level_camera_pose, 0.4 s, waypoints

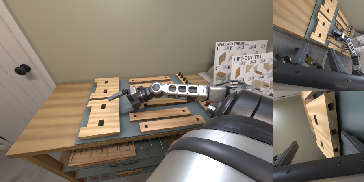R -94 381 338, -92 38 -14, 37 93 6, 110. L -384 132 106, 43 73 54, 75 -61 23, 50. Base. Camera 458, 0 64 76, 100 0 0
R477595334408538486537593506110 L404533277543573554575439523050 B500500500

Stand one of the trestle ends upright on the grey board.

R474595334408537486537593505110
